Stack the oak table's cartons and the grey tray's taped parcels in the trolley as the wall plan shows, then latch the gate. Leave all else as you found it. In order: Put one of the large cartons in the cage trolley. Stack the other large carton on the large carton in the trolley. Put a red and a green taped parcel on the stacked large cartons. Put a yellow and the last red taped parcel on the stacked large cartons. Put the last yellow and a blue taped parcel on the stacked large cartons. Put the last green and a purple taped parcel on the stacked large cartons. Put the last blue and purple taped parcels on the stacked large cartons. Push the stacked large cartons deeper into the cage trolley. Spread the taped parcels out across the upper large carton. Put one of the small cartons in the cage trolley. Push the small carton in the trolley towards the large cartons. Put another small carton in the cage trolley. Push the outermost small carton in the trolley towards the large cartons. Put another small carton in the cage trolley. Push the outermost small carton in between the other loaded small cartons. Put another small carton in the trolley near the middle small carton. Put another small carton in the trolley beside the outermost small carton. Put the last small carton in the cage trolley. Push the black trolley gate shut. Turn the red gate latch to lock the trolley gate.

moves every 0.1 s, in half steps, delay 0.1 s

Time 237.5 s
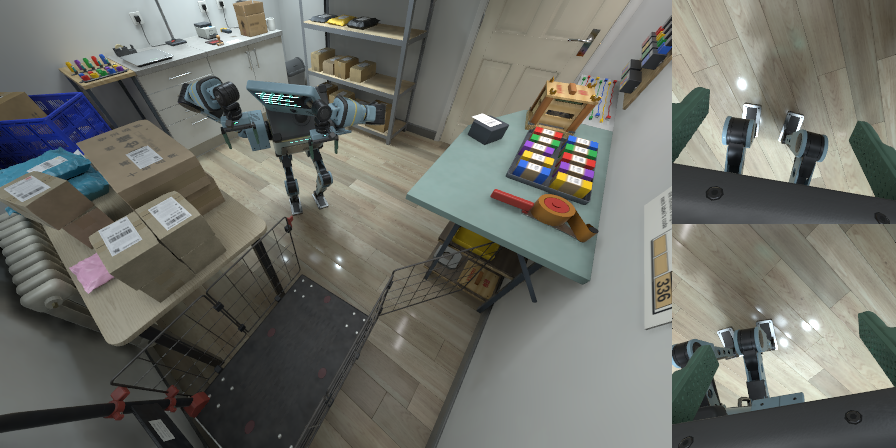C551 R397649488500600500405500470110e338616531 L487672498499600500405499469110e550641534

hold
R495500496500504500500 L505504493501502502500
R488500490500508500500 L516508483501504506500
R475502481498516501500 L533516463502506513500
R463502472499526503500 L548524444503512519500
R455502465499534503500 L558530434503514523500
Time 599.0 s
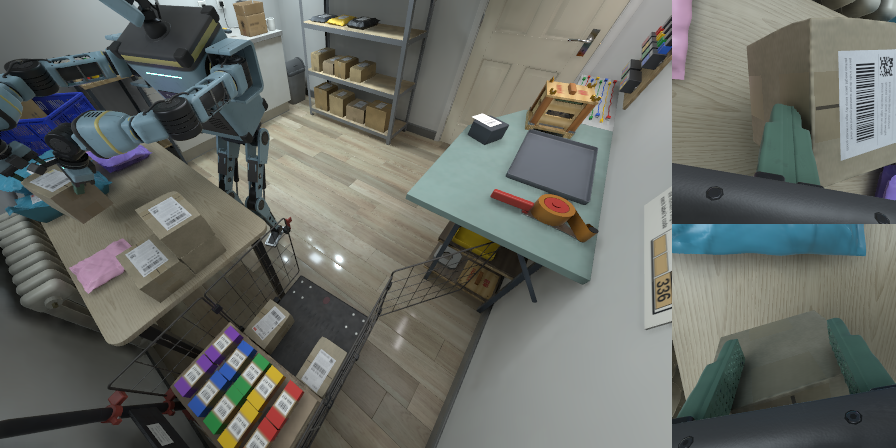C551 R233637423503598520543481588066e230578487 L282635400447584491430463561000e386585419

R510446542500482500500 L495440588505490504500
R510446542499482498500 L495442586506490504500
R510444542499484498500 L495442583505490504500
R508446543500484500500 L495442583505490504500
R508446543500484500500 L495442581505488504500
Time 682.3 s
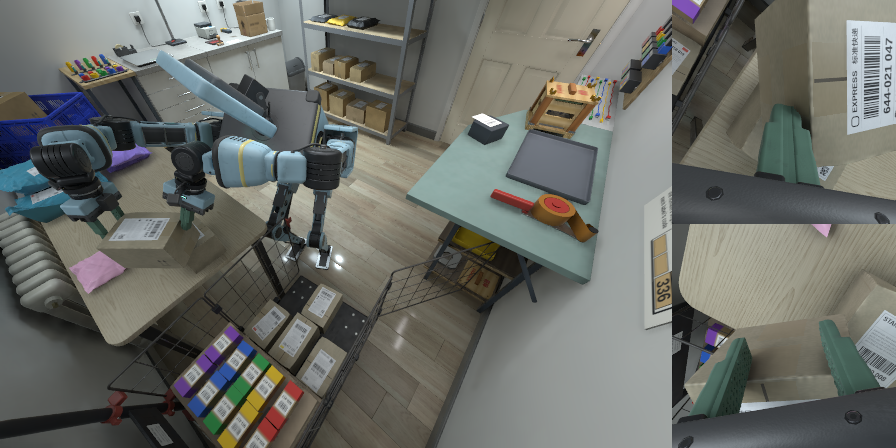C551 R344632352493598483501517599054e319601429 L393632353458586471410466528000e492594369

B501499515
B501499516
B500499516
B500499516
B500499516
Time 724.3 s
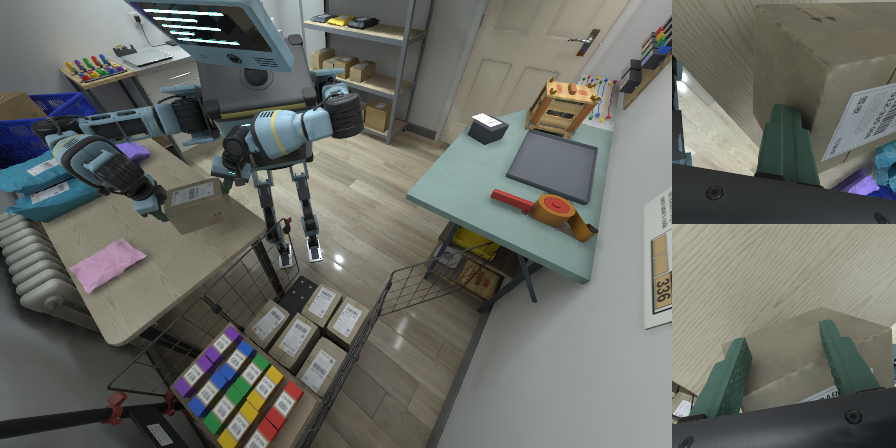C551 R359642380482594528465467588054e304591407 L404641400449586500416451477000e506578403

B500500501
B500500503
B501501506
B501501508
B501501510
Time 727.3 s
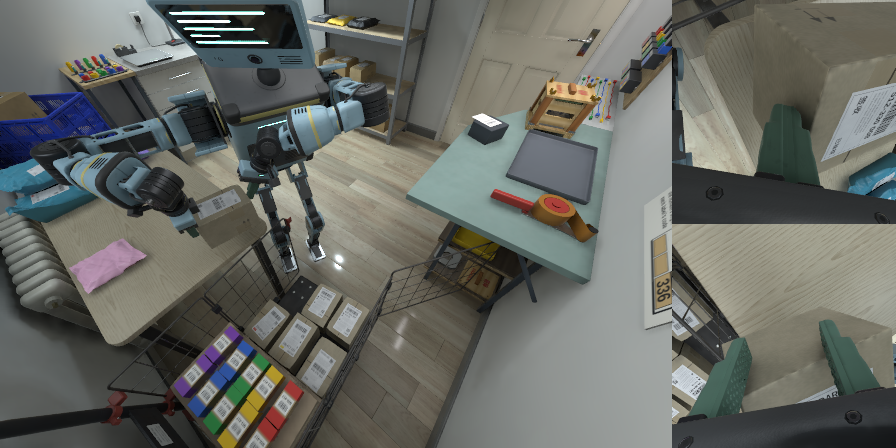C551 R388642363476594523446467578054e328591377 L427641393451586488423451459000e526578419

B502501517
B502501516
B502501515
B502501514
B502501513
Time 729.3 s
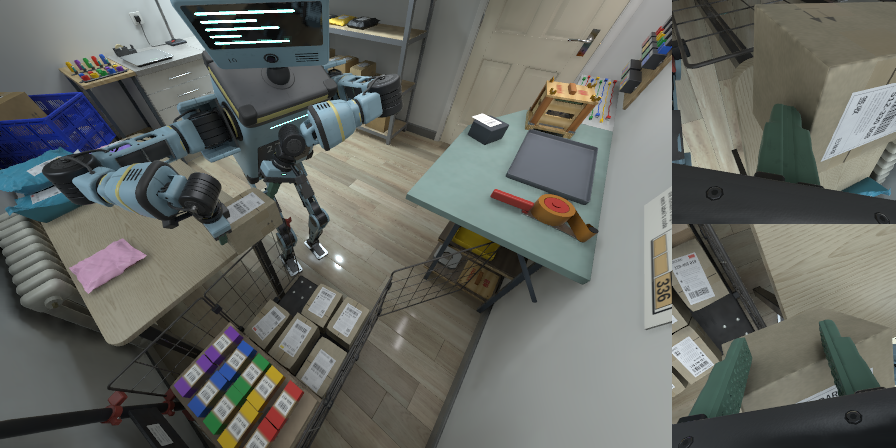C551 R411642355473594519434467568054e349591359 L444641391453586480431451447000e538578432

B502501517
B502501516
B502501515
B502501515
B502501513
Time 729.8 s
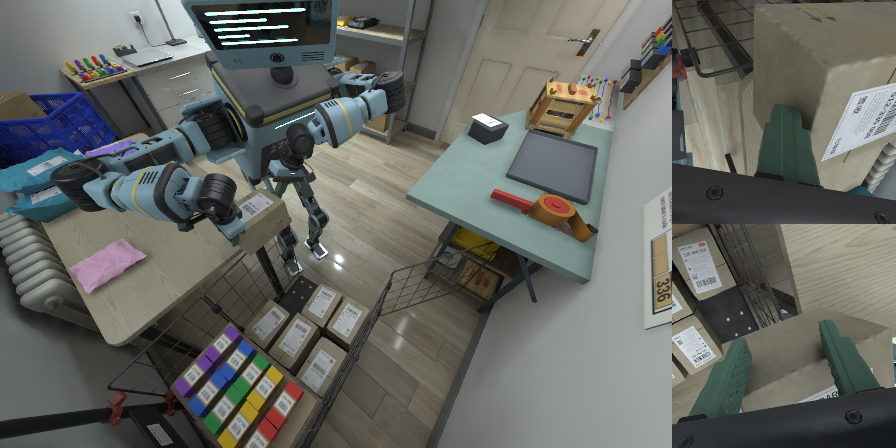C551 R420642353472594517430467564054e358591354 L451641391455586478434451443000e542578438

B501501511
B501500509
B501500507
B501500505
hold
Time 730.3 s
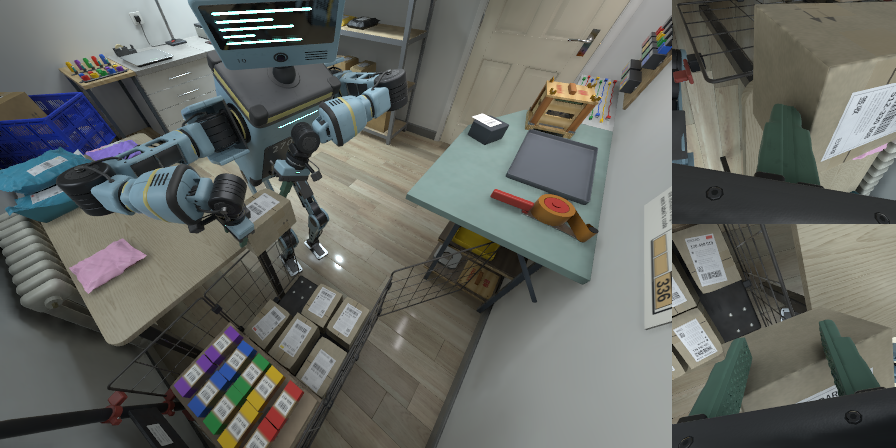C551 R425642352471594516428467561054e364591350 L455641391455586476437451440000e544578442

B500500502
B500501503
B501501506
B501501509
B502501512
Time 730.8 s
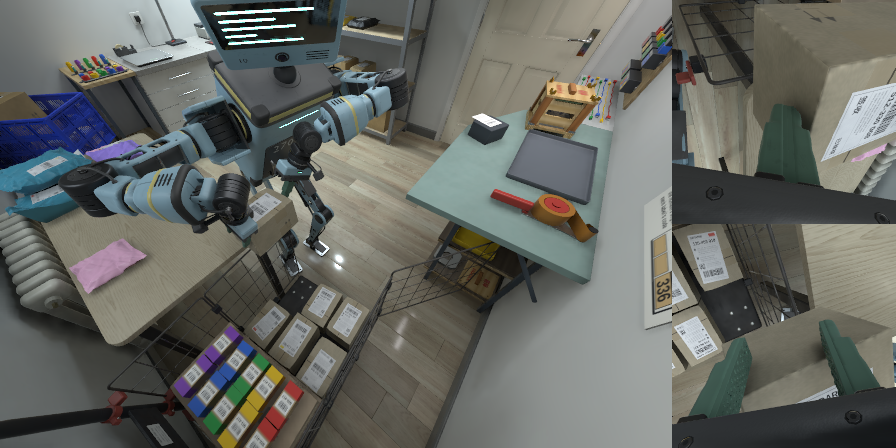C551 R428642352471594515427468560054e366591349 L457641391456586475438451439000e545578443

B502501514
B502501515
B502501516
B502501516
B502501516
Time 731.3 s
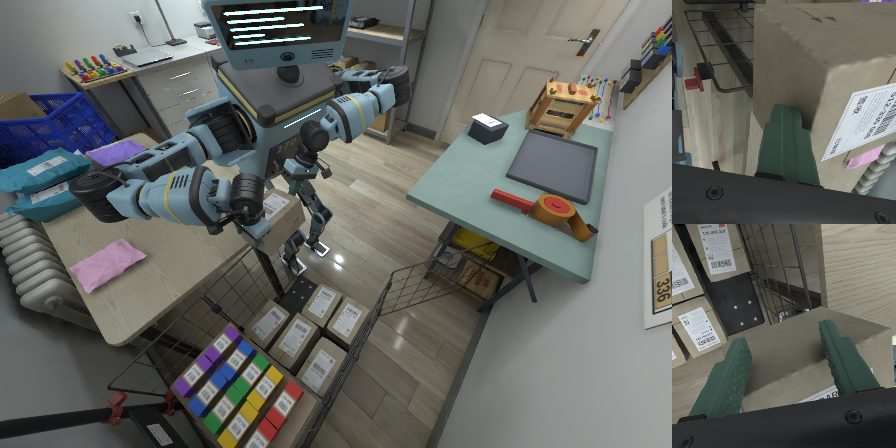C551 R437642351470594514423467555054e376591344 L463641392457586473441451436000e548578450

B502501515
B502500513
B501500510
B501501508
B501501505
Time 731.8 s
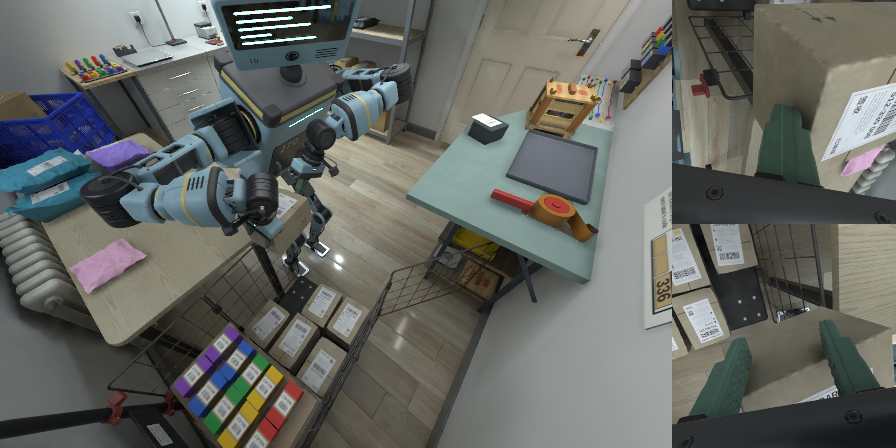C551 R443642350469594512421467552054e382591341 L468641393459586471444451433000e550578454

hold
hold
hold
hold
hold
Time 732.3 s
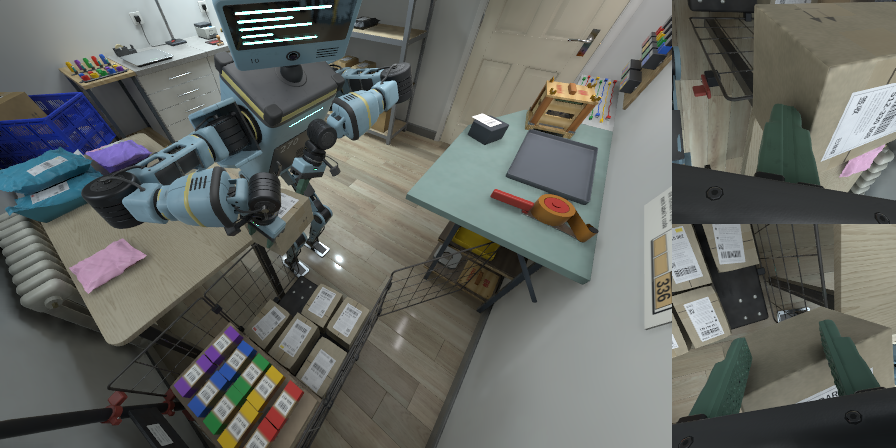C551 R444642350469594512421467551054e384591341 L468641393459586471445451433000e551578455

R503512510 L495508489
R503528510 L491524487
R501554511 L490548485
R501574511 L492568484
R499590512501500502500 L492582484493502504500
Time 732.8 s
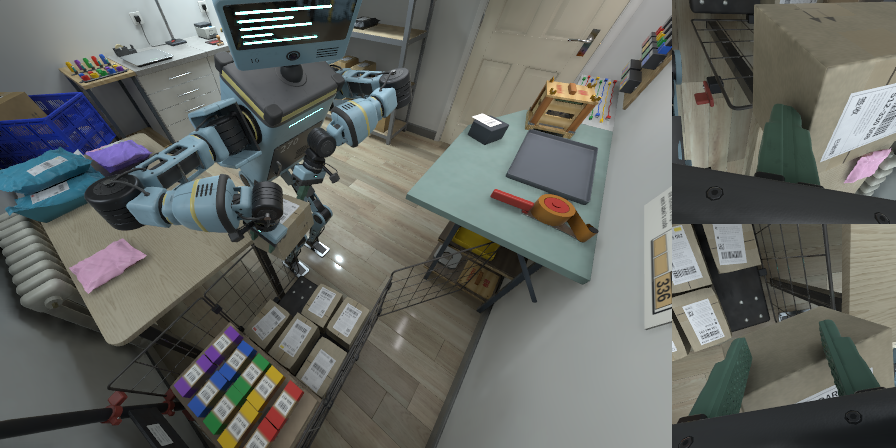C551 R444651350469594512420468551054e384593341 L468650393459587471444451433000e550581453

R499594512501502502500 L492586484
R500592513 L492584484495502503500e486550482
R502586513502500499500e523512493 L492578484e485546483
R502564513 L492556484
R505540513 L492532484
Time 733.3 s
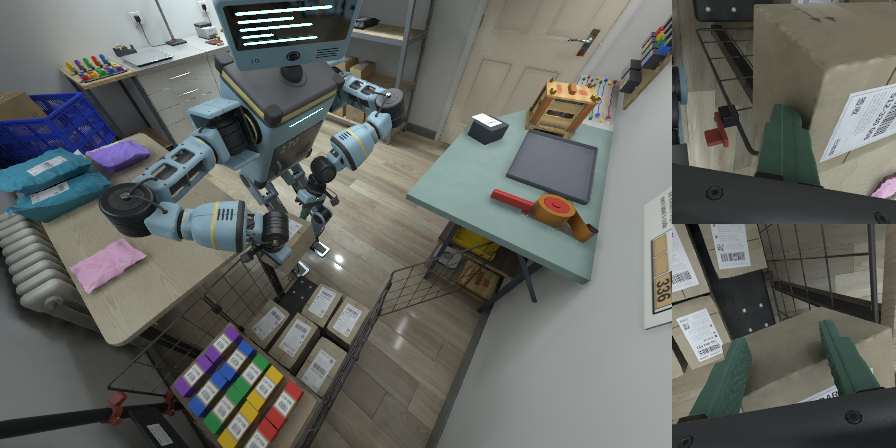C551 R443675350469594512422467553054e387598339 L468674392459587472443452433000e548595449

R505520513 L493512486493500504500
R505506513
hold
L492492484
R505498513
hold
Re502504499 Le499502498
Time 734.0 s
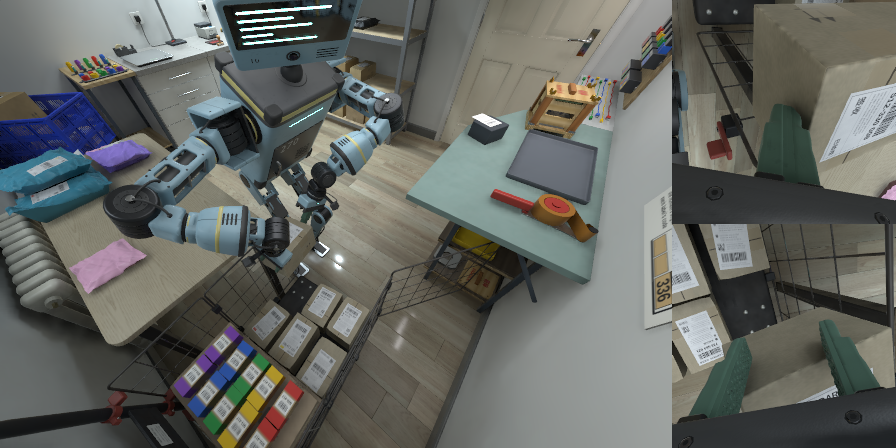C551 R443678350469594512422467553054e388599339 L468678392459587472443451433000e547598448

Re500510500 L493490486e501506497
R505498513e497516499 Le504510498
R506496512e497520499 Le506512499
Re496522500 L494488483e506514499
R506496512e496526500 Le506514499
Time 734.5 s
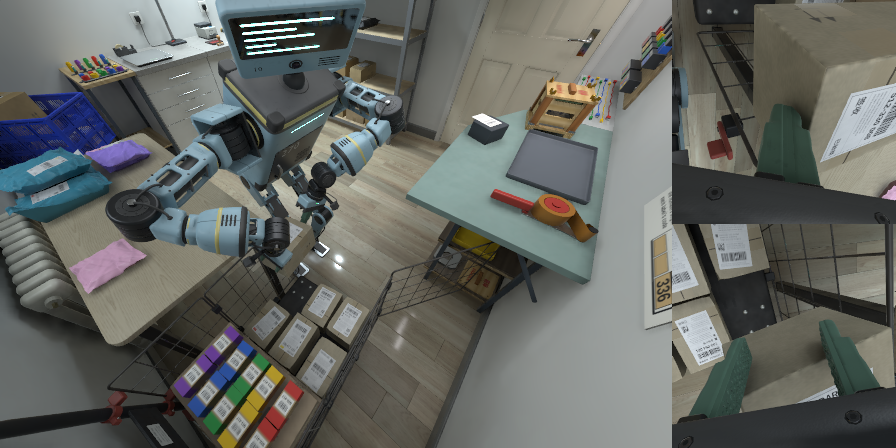C551 R443679350469594512421467552054e387602339 L467678392459587472443451433000e548600448

Re494528501 Le506516499
Re496530500 Le506518499
Re496532500 Le506518499
Re496534500 L494490485e506520499
Re497534499 Le506520499
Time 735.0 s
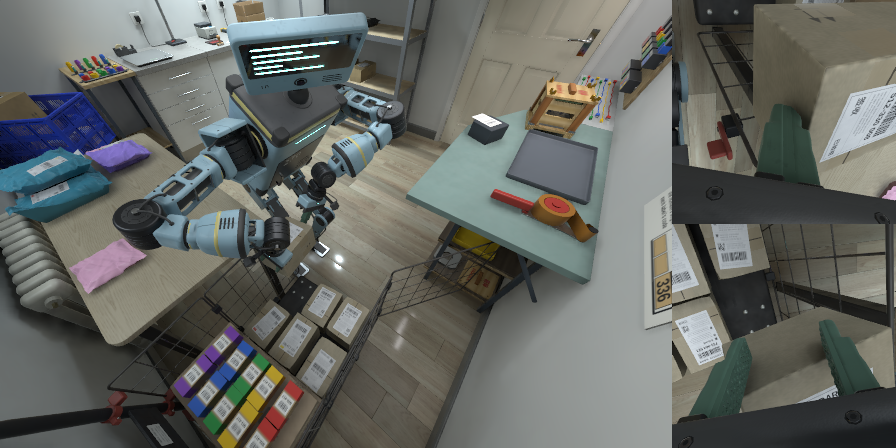C551 R443678350469594512421467553054e385611339 L467678392459587472443451433000e550605448

R506498512502500499500e497534499 Le506522499
Re499532498 Le506522499
Re499530498 L492490484e504520498
Re501530497 Le504520498
Re501528497 Le504520498
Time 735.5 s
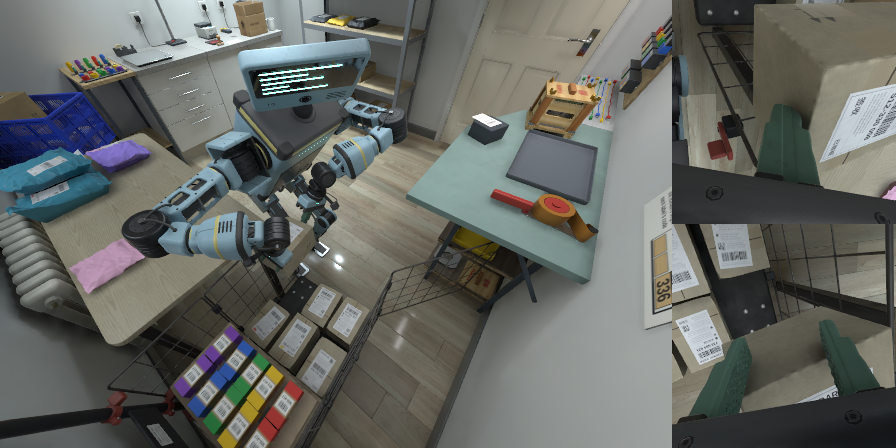C551 R443678350469594512421468553054e383620340 L467678392459587472443452433000e552610448

Re503526496 Le504518498
Re503522496 Le504516498
Re505518497 L494492483e504514498
Re505512497 Le503510496
L493492486
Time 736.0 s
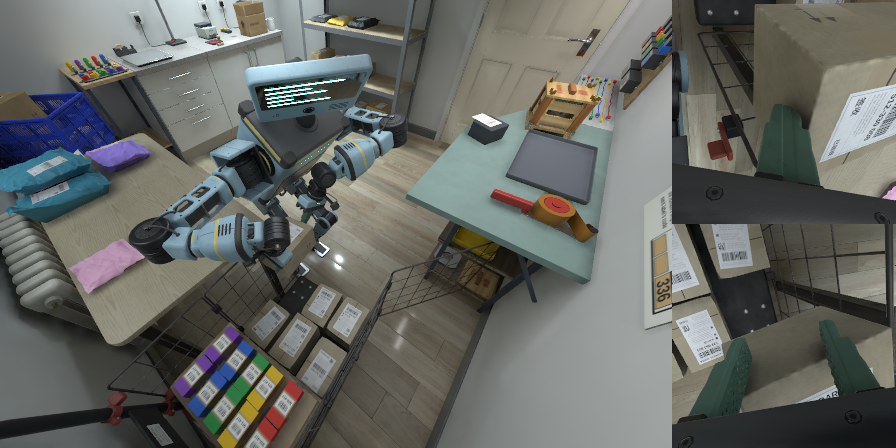C551 R443678350469594512421468553054e383627339 L468678392459587472443452433000e553614448

Re505504497 Le499504498
hold
R504502512
hold
hold
R508514512 L494506485495502507500
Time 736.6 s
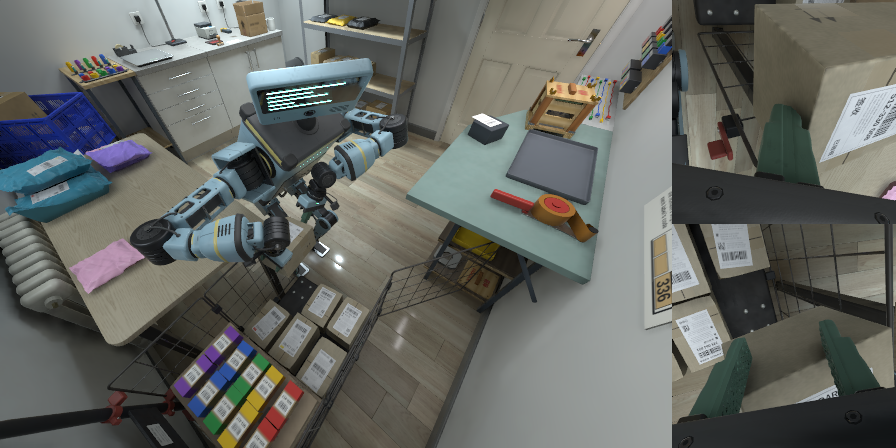C551 R443678350469594512421468553054e383628339 L467678392459587472443451433000e553615448

R511530512 L497522486498502510500
R516554514 L501544488500502513500
R519574515 L505564488503502519500
R521588519 L507578487505502522500
R521592519e537510484 L509582486505502522500
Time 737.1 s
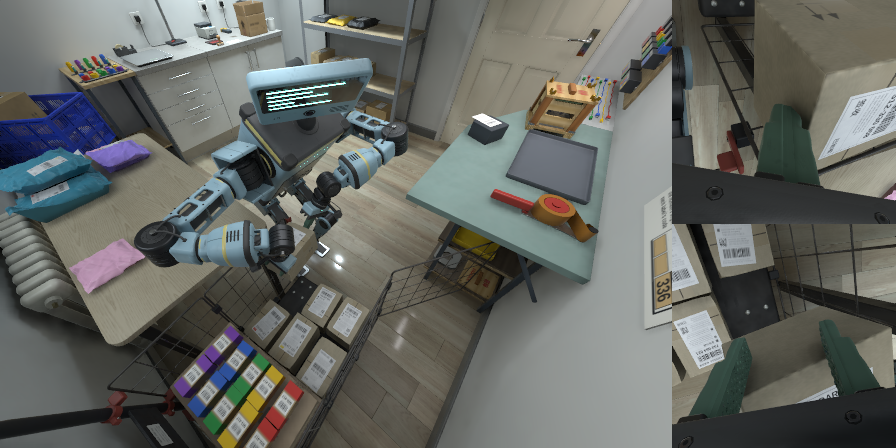C551 R445689351469594512421467553054e385630338 L469688393452585477445451432000e556626449

R521594519 L506582486505502522500
R519594519504500498500 L504584487505500522500e501592515
R514594522 L497584486502498517500
R507594523 L490584485499496512500
R499596525 L480584488496492509500
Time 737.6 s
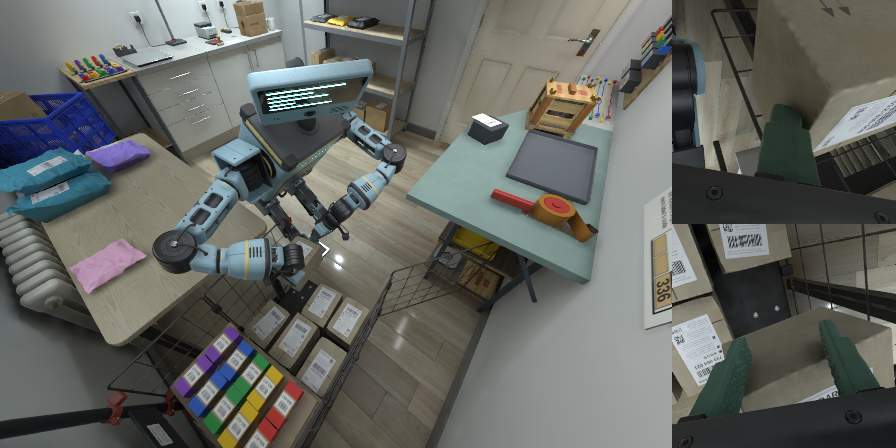C551 R448715352469594512422467553054e394635334 L473714394439578487452451427000e558650453

R495596525e534528492 L475584486494490505500
R493594526e537528492 L472582485493490504500
R493592526 L470582486493490504500
R496588527 L472578485493490504500
R499582525 L475570481493492504500
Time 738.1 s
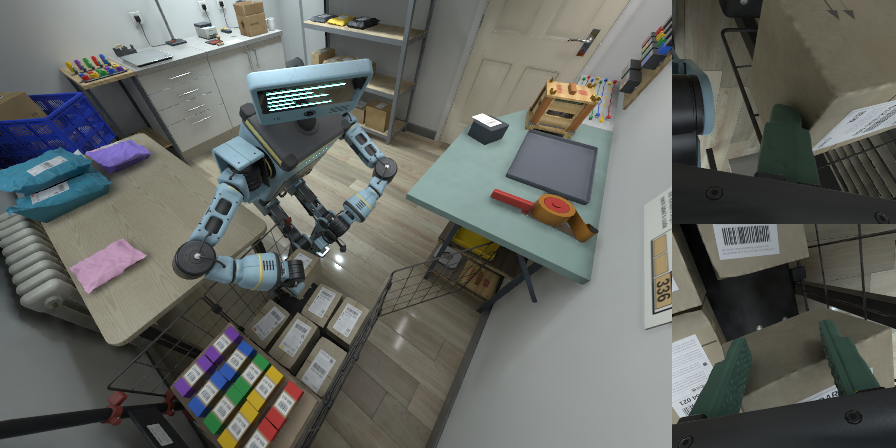C551 R445741353469594512422467553054e402643333 L470740395439578486457452423000e552666454

R506572524e529546503 L480558479
R507562523 L482550478491496505500
R510558524 L484546477
R514556522 L485544476
R514554522 L485542476
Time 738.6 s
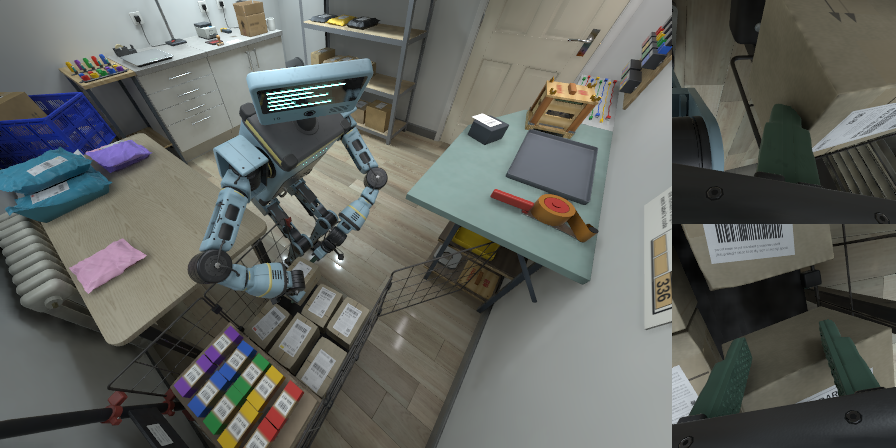C551 R443760354469594512422467553054e408653334 L468759396440579485458454422000e543678456

R515554524 L484540477
R515552524 L484538477
R515548524e536532509 L483532475
R515536524 L483520475
R515522524 L483508475
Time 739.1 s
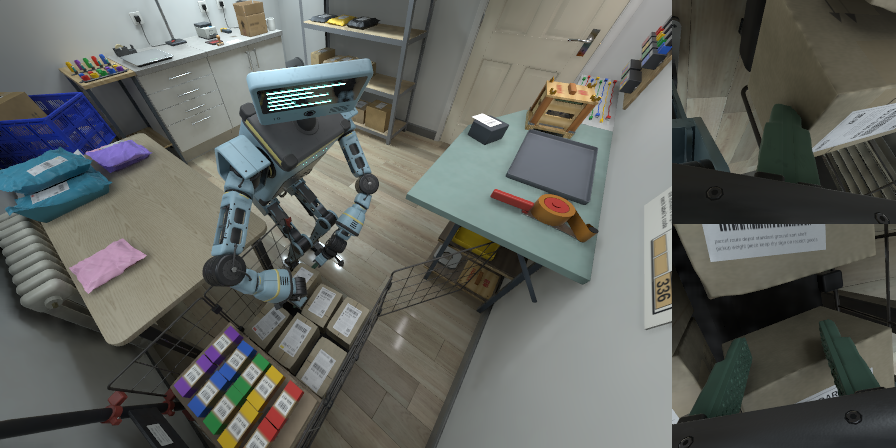C551 R444774354468594512422467553054e415662336 L468774396441579485458454422000e535688459

R515510524 L483496475
hold
hold
R514506520 L483488471
R514510513 L482492464489496505500
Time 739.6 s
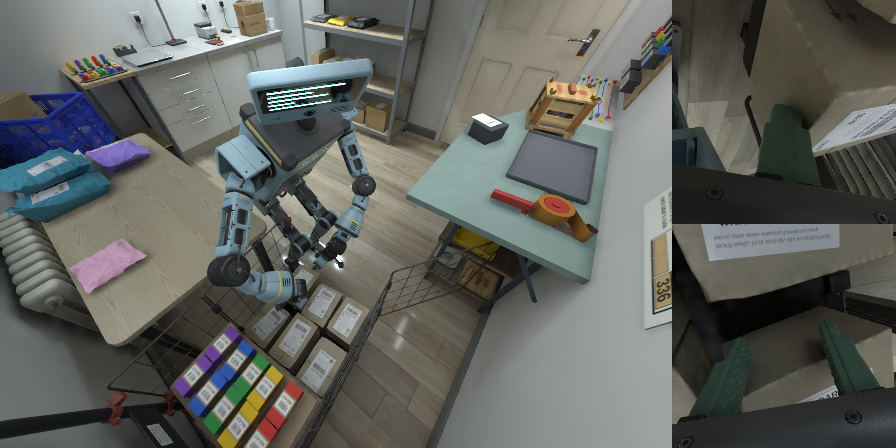C551 R444777354468594512422467553054e417664336 L468777396441579485458454422000e532690459

R511514508 L480496461
R510516506504498498500 L480498461
R508516507 L482498464
R509512509 L485496470
R509508513 L486496478
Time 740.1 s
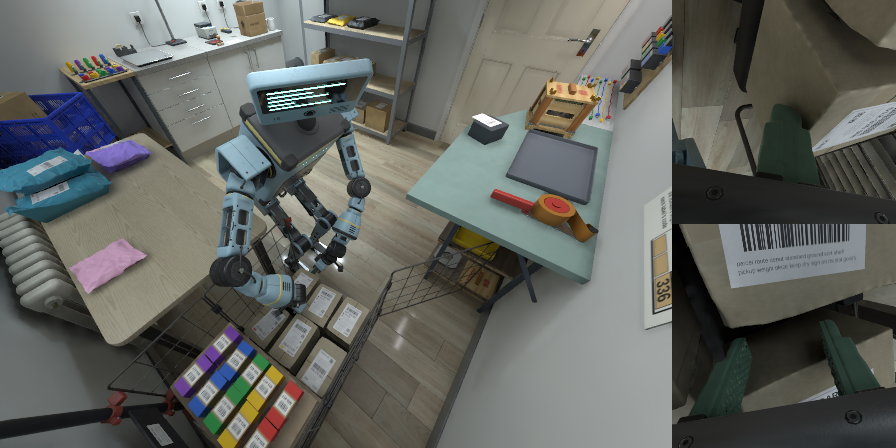C551 R443781350468594512422467554054e417665337 L468780393441579484459453422000e526692458

R507508514 L489496483
R505508513 L490496485
R504506512 L492498488
R502504508 L497498495
R501504502 L501498502
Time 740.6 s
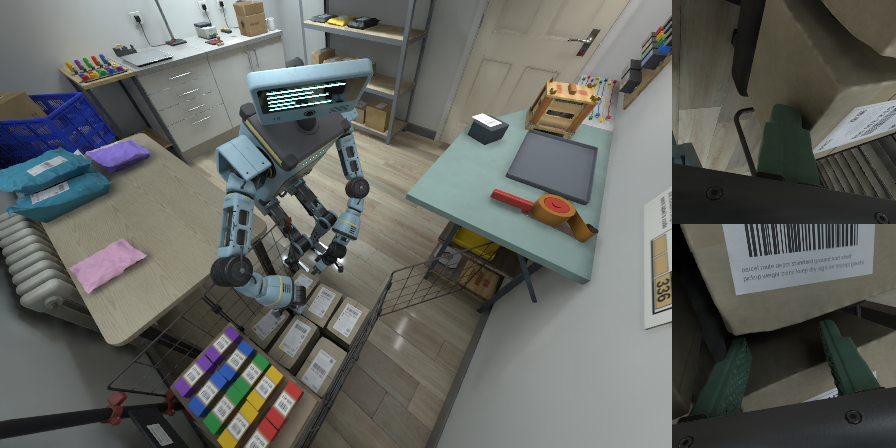C551 R443782350469594513422467553054e417666337 L468782393440578482460451423000e525693459

R499502498 L505498506
R497502495 L506496508
L507498505
R497500495
hold
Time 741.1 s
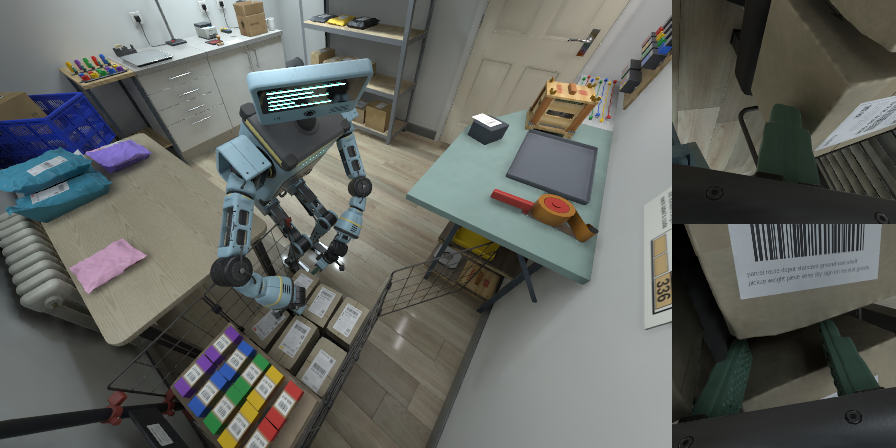C551 R443783349469594513421467552054e417667337 L469781394439577480461449423000e528693461

hold
hold
R499488498 L500488500
R499472498 L500472500
R500448496e479462486 L501450502e546466488
R503428496e471450483 L502434504
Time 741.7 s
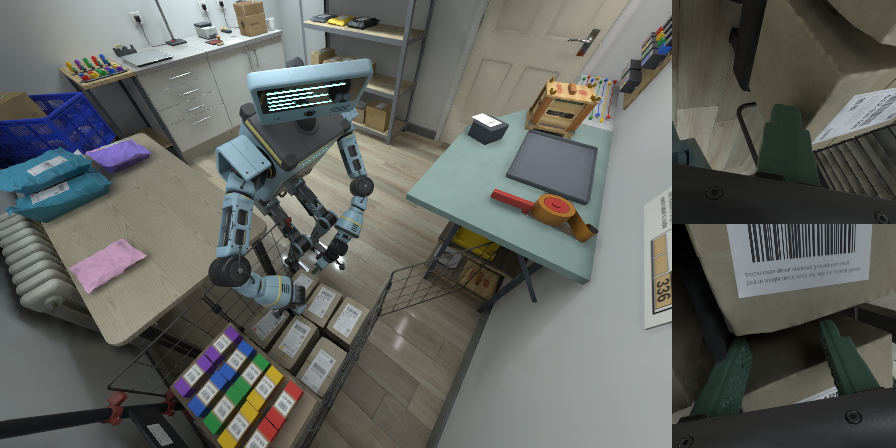C551 R442780349469594513421467552054e416665337 L469778394439577480461449423000e531692461

R507416501e468448485 L506418499
R515408503 L507408496
R522400504 L512400489
R527398504 L516398487
R530396505 L517396485
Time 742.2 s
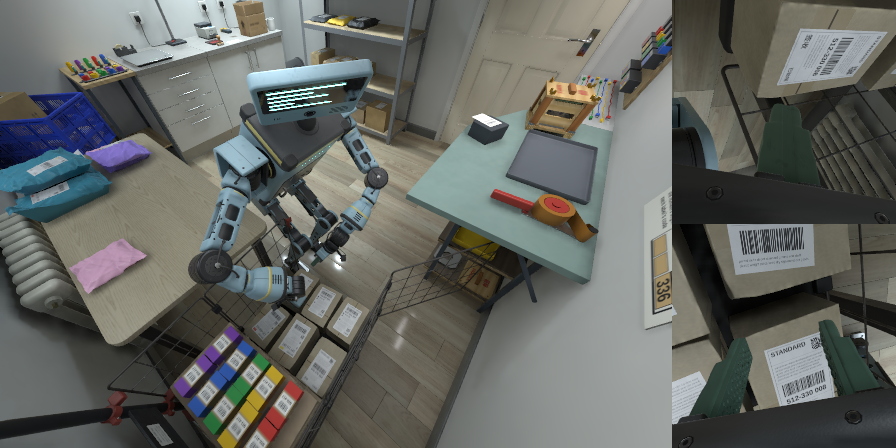C551 R445756349469594513421467552054e407651333 L471755393439577480461449423000e547676457

R530396507e487456496 L515396486e534430487
R530396507e491456496 L515396486
R530396505 L517396485
R530396505 L517396485
R530396505 L517396485
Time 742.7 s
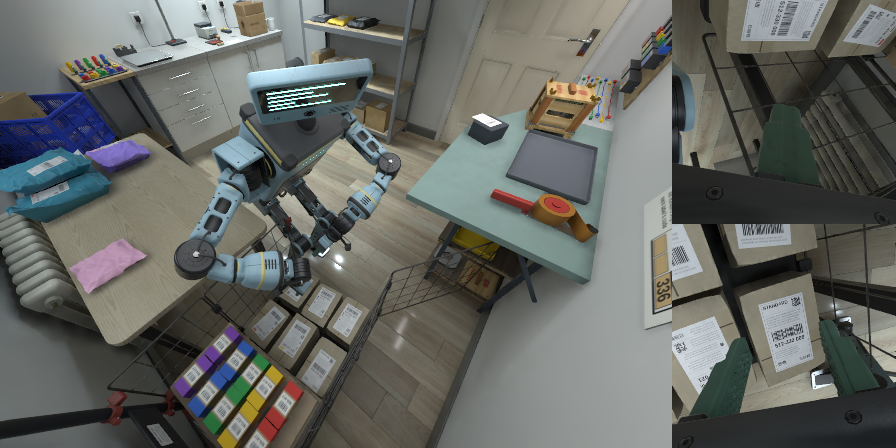C551 R453728351469594513421468552054e402640332 L475726389439577480461449423000e556658454

R530396507 L517396485502500499500
R530398507500500500497e512464496 L518400486e515438499
R531412509500496500500 L528414497504494500500
R534430510499492498500 L542428512506488499510
R536454513496490497500 L561452532510480497506
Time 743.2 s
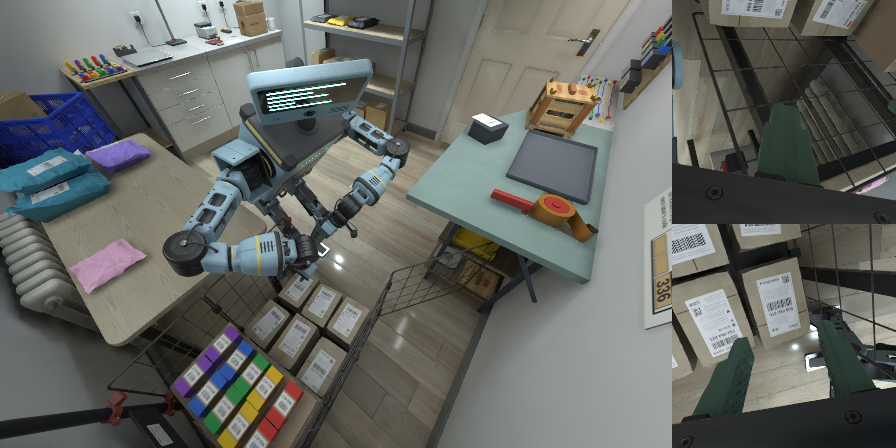C551 R461700352470595512420468552051e404631332 L481699386440577480462450422000e562641455

R537472515494486496495 L574472548512472496500
R537482515493484495500 L580480556514468497500e547450570
R538486517492482493497 L583482556516466496506
R538486517492482493500 L584482558515466494500
R538488517493482495497 L583484561516468496506
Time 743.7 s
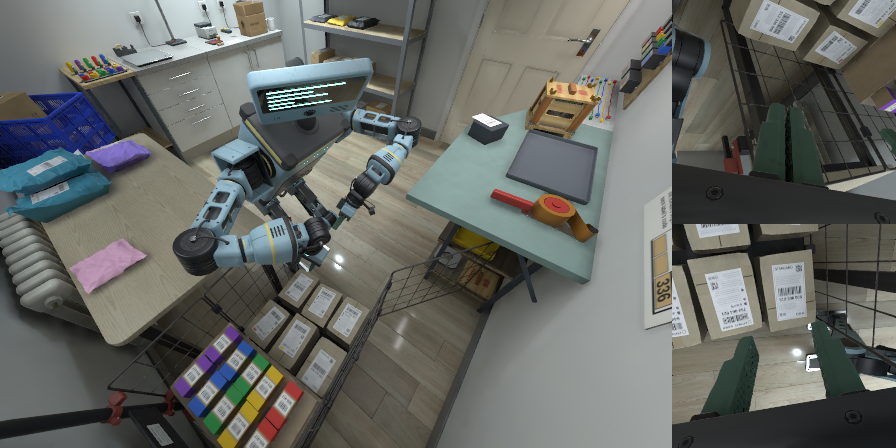C551 R471692356473596502413475542043e414627330 L501689398448582474483461410003e575628472

R538486517493482495500 L584484558518468495500
R538486517492482493497 L584484558518468495500e521466581
R537486515492482493500 L582484559515468494500e515464582
R537486515492482493497 L582484559515466494503e512470584
R538484517492482493500 L582482559516466496500e507478584
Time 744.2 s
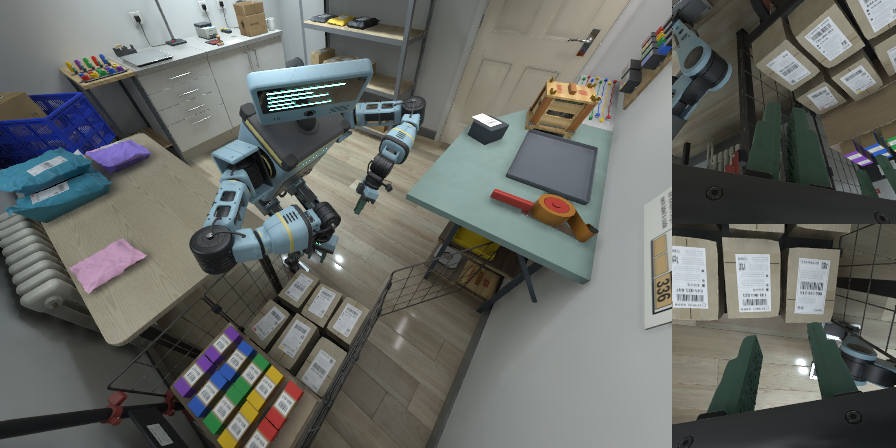C551 R481688361479597491406482528037e425625330 L523685415460587472512475404007e582618495

R538486517493484495497 L583482561516468496500e502482582
R540486516493484495500 L583482561517468494500e498482580
R538486517492482493497 L583484561517466494504e494486575
R538484517492482493500e539482509 L584482558515466494500e491490570
R538484517492482493497e540478513 L585482560516468496500
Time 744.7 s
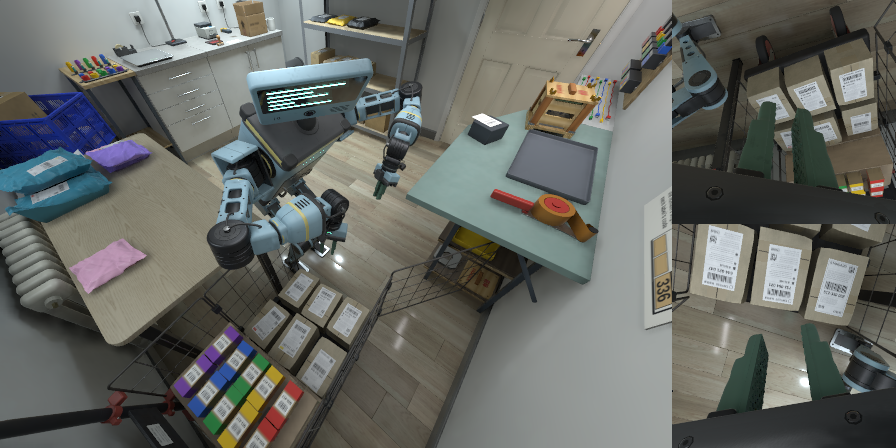C551 R492684365487597480401490513028e436622332 L546680432473593475542488410014e582613518

R538486517493482495500e538484512 L583482561516468496500e490510564
R538486517493482495497 L583482561517466494503e490514559
R540484516492482493500 L583482561517468494500e488508551
R540484516492484493497 L583482561515468494500e489516544
R538486517492484493500 L583482561515466494500
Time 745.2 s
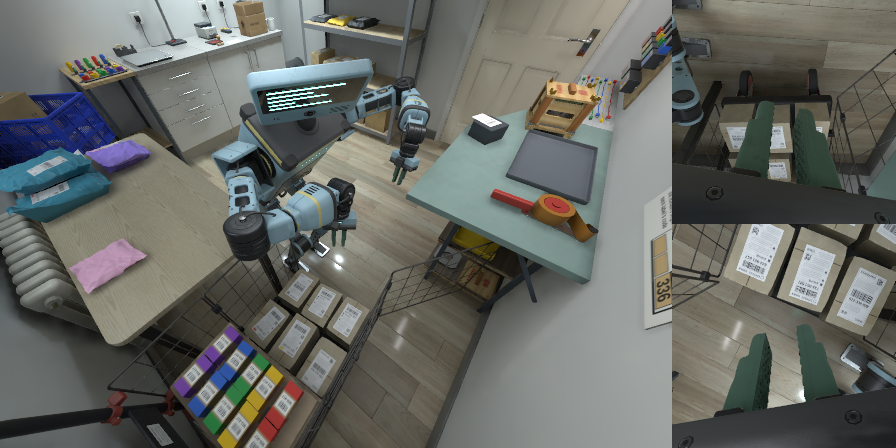C551 R503679371498596471400496495019e448617336 L571674451484597483570498428017e578616538

R539484518492482493497 L581482562516466496504
R539484518493482495500 L581480562516468496500e492516529
R538484517493482495497 L583482561515468494500e494512519
R538486517492482493500 L584484563517466494500
R539486518492482493497 L581480562517466494503
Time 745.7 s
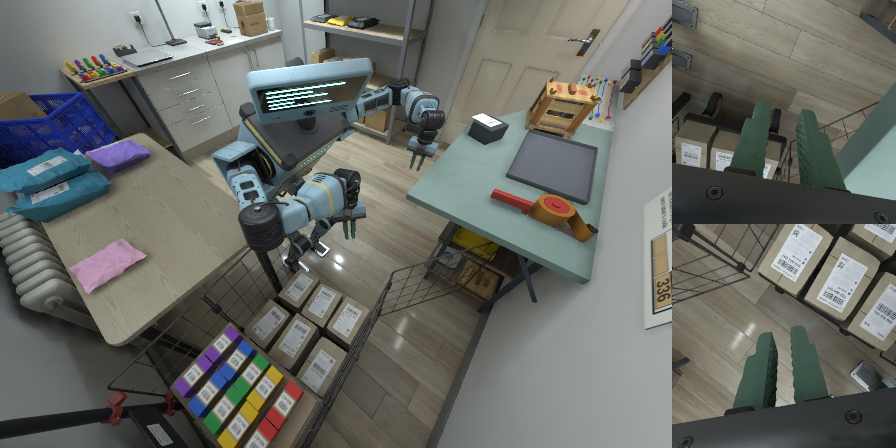C551 R514675375509593464402501478013e457614340 L594669468492599493589504454021e576619546

R540484517492482493500 L581480562515468494500
R540484517492482493500 L581480562515468494500
R539484518492482493500 L581480562517466494500
R538484517493484495500 L581480562517468494503e503484487
R538484517493484495500 L581480562515468494500
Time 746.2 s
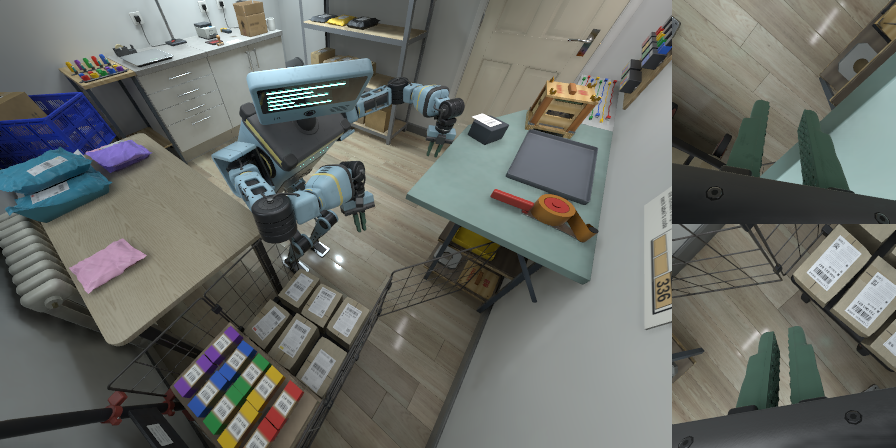C551 R523671380520589460407504463010e463612344 L614664484496600505598505483024e576619546

R539484518492482493491 L578480561515468494500
R536484518492482493500e522488520 L575482558515470494500
R533486517493484495500e517488516 L570484554515472494500
R526490511495488496500e514492515 L554488540512478496500
R517494507496492497500 L535492525507486496503
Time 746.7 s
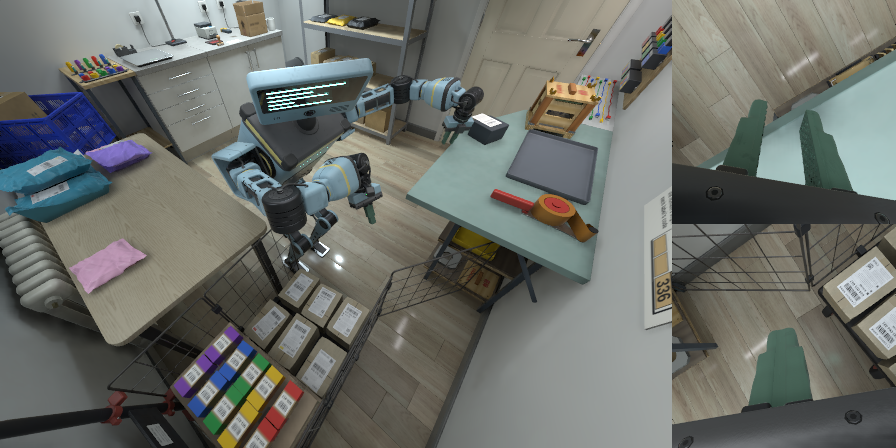C551 R534666385531585457414505448000e469609349 L635659501496598517599502513027e578615539

L517496511504494498500
R501498502
hold
hold
hold
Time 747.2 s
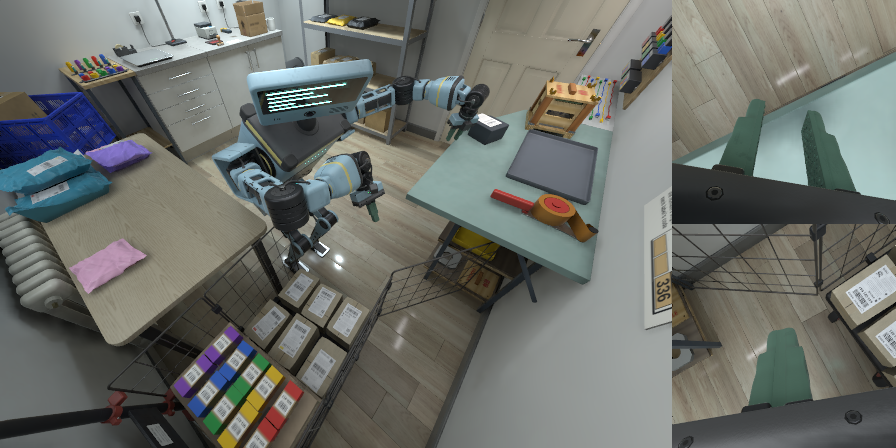C551 R536666386534584457416505445000e470608350 L639658505495598520598500520030e579615536

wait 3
B499500495
B498501487
R500500500 B498503477
B497504468
B496505459
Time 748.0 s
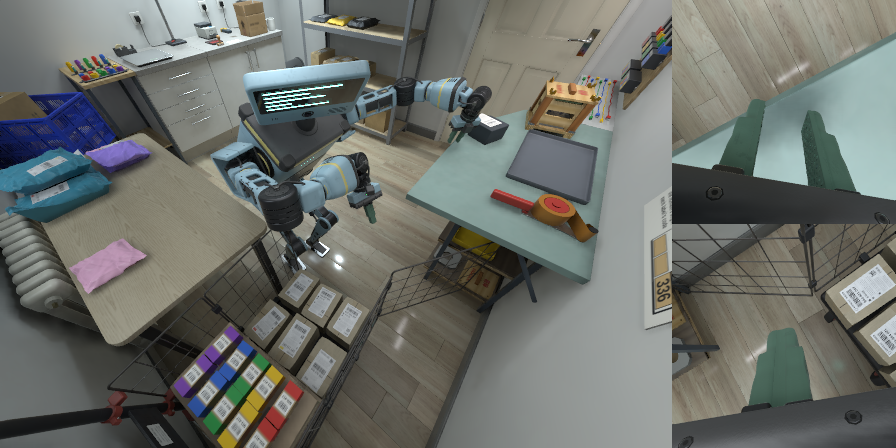C551 R532666383532584456414506449000e465608350 L640658498497598520599500516030e581615532

B494505452
B493506444
B493507437
B493508432
B493508428
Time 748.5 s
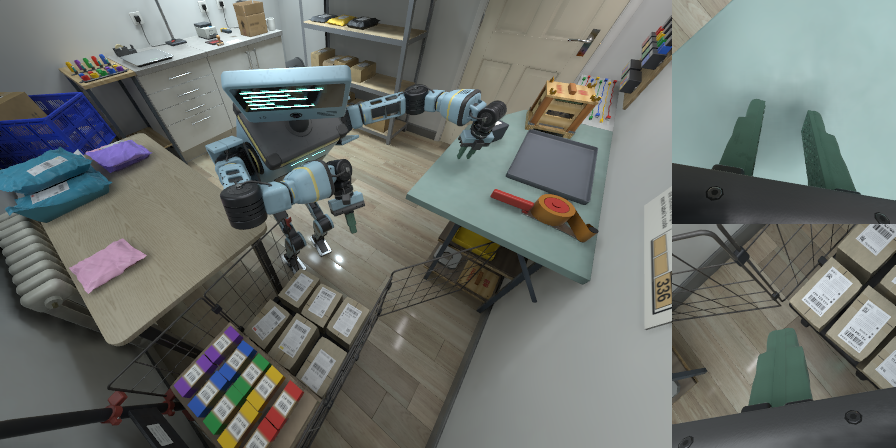C551 R512666372523584450406506466000e439608352 L640658464500598521600500496030e588615508

B492509424
B491509421
B491509420
B492509420
B492509421
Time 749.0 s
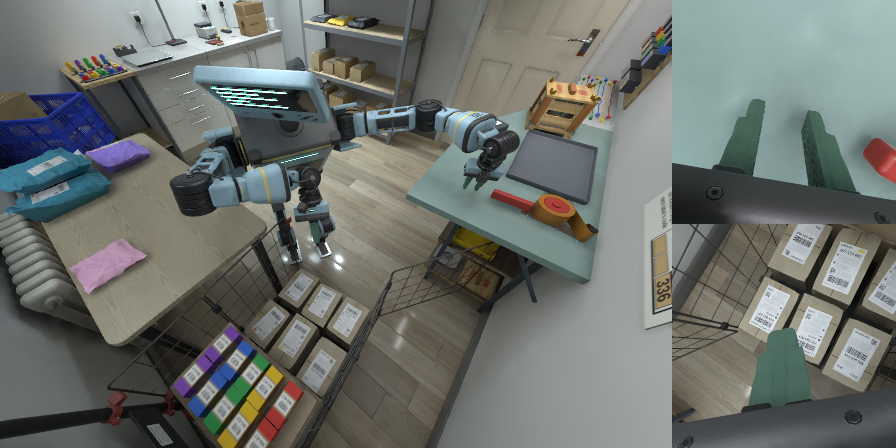C551 R475666363506584446400506498000e397608369 L626658409507598520594500465030e590615463

B492509423
B492509427
B492508431
B493507436
B494506442
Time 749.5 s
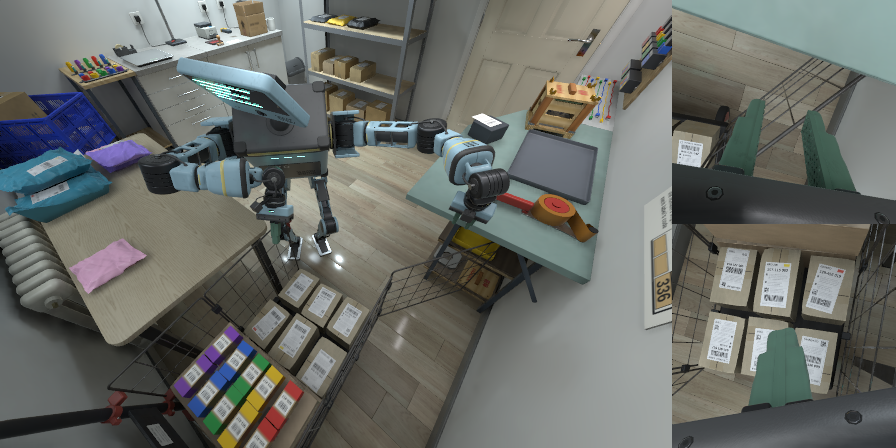C551 R445666364492584446403506523000e373608387 L602658370512598517581500442030e583615436

B495506450
B496505458
B496504466
B497503475
B498502484
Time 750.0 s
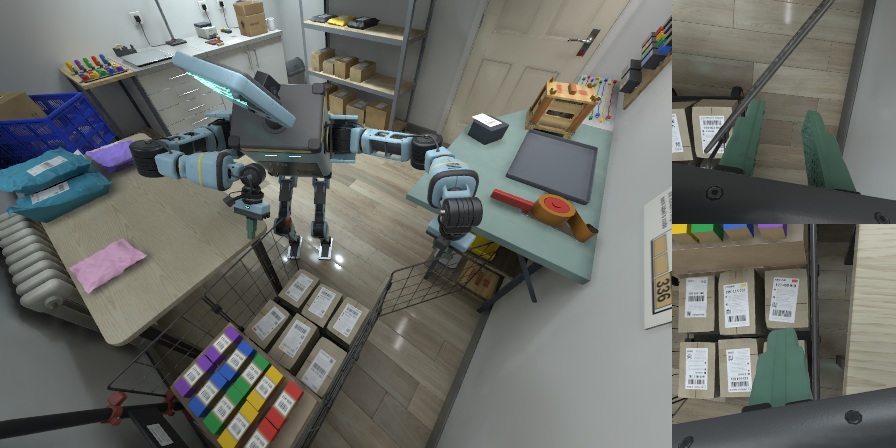C551 R424666369482584448409506541000e358608406 L580658347515598515569500428030e573615415

B499501493
B494503496
B484508494
B473514488
B462520483
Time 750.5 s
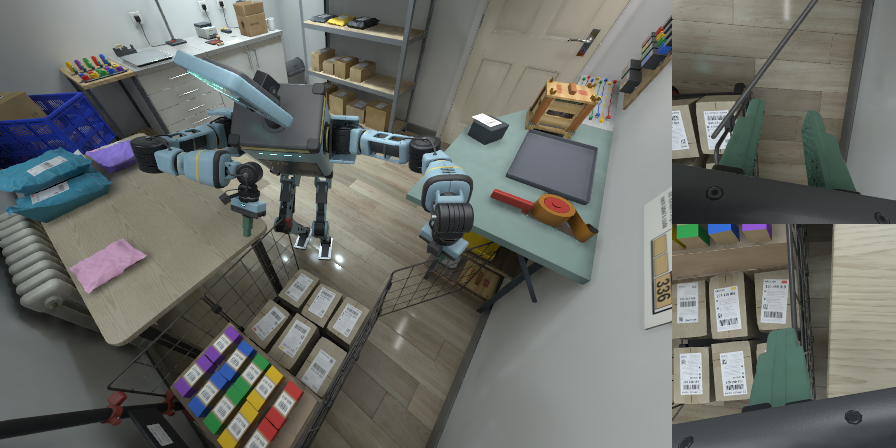C551 R421666373480584450411506544000e357608412 L576658344516598514567500425030e573615413

B454525479
B448529477
B446530476
B447529477
B450527478
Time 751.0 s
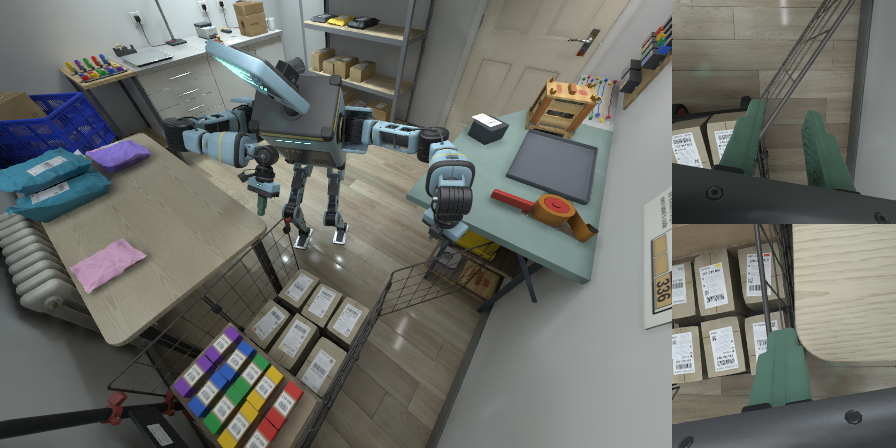C551 R430666399476584451414506551000e368608443 L582658358516598513561500420030e583615426

B457524480
B465519484
B476513489
L496500497 B488507494
hold
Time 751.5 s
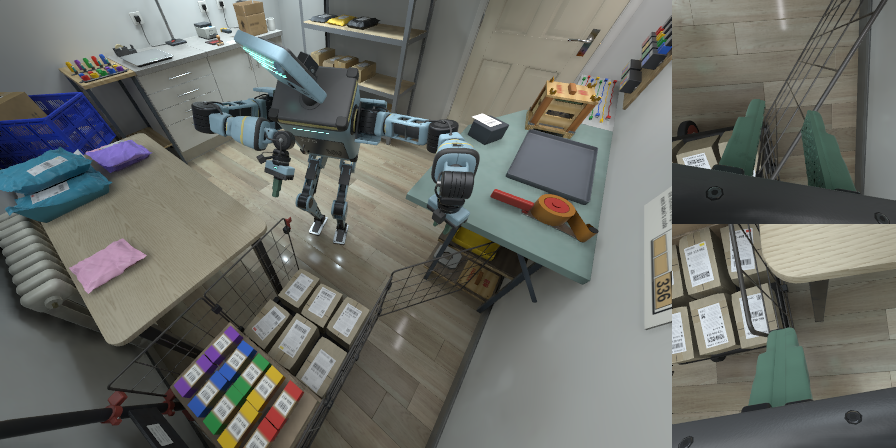C551 R439665421473584452418505557000e380608468 L588658370517598511555500417030e594615437

hold
hold
hold
hold
hold
